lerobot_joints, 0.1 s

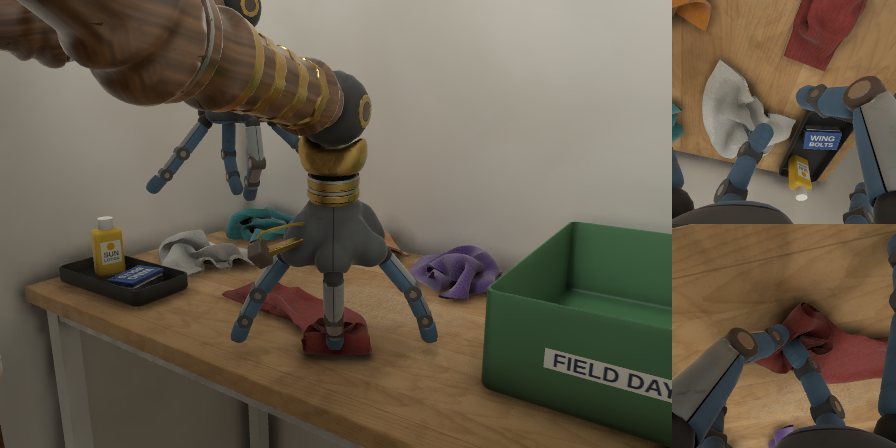R joints 9 -22 -16 99 -3 -71 -24, 380 -139 30, 11 6 -99, 86 50 12, 0, tips 0 -6 180, 121 0 175, 0 12 177, -118 0 175. L joints -56 1 43 100 0 -100 73, 529 130 169, 0 -1 -100, -50 -87 1, 41, tips 0 30 179, 146 0 158, 0 -30 179, -144 0 160. Torso joints 689. Base. Camera -181 -481 339, 83 50 -25, 52 -86 0
{"right_j1.pos": 8.7, "right_j2.pos": -21.7, "right_j3.pos": -15.8, "right_j4.pos": 99.1, "right_j5.pos": -3.2, "right_j6.pos": -71.4, "right_j7.pos": -23.9, "right_grip.pos": 0, "right_thumb_x.pos": 0.0, "right_thumb_y.pos": -6.3, "right_thumb_z.pos": 179.6, "right_index_x.pos": 120.8, "right_index_y.pos": 0.0, "right_index_z.pos": 175.3, "right_middle_x.pos": 0.2, "right_middle_y.pos": 11.8, "right_middle_z.pos": 177.1, "right_ring_x.pos": -118.3, "right_ring_y.pos": 0.0, "right_ring_z.pos": 175.4, "left_j1.pos": -56.0, "left_j2.pos": 0.9, "left_j3.pos": 42.8, "left_j4.pos": 99.6, "left_j5.pos": -0.3, "left_j6.pos": -100.2, "left_j7.pos": 73.1, "left_grip.pos": 21, "left_thumb_x.pos": 0.0, "left_thumb_y.pos": 30.0, "left_thumb_z.pos": 178.7, "left_index_x.pos": 145.8, "left_index_y.pos": 0.1, "left_index_z.pos": 157.5, "left_middle_x.pos": -0.1, "left_middle_y.pos": -30.2, "left_middle_z.pos": 178.9, "left_ring_x.pos": -143.6, "left_ring_y.pos": 0.0, "left_ring_z.pos": 159.7, "t1.pos": 688.6, "forward.pos": 0.0, "left.pos": 0.0, "turn_left.pos": 0.0}

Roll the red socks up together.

{"right_j1.pos": 8.3, "right_j2.pos": -20.4, "right_j3.pos": -16.8, "right_j4.pos": 99.7, "right_j5.pos": -4.0, "right_j6.pos": -75.2, "right_j7.pos": -23.3, "right_grip.pos": 0, "right_thumb_x.pos": 0.0, "right_thumb_y.pos": 18.9, "right_thumb_z.pos": 161.8, "right_index_x.pos": 119.9, "right_index_y.pos": 0.0, "right_index_z.pos": 175.8, "right_middle_x.pos": 0.2, "right_middle_y.pos": -18.3, "right_middle_z.pos": 156.2, "right_ring_x.pos": -116.1, "right_ring_y.pos": 0.0, "right_ring_z.pos": 176.3, "left_j1.pos": -56.0, "left_j2.pos": 0.9, "left_j3.pos": 42.8, "left_j4.pos": 99.6, "left_j5.pos": -0.3, "left_j6.pos": -100.2, "left_j7.pos": 73.1, "left_grip.pos": 21, "left_thumb_x.pos": 0.0, "left_thumb_y.pos": 30.2, "left_thumb_z.pos": 178.8, "left_index_x.pos": 145.8, "left_index_y.pos": 0.1, "left_index_z.pos": 157.6, "left_middle_x.pos": -0.1, "left_middle_y.pos": -30.4, "left_middle_z.pos": 178.9, "left_ring_x.pos": -146.9, "left_ring_y.pos": 0.0, "left_ring_z.pos": 156.5, "t1.pos": 688.7, "forward.pos": 0.0, "left.pos": 0.2, "turn_left.pos": 0.0}
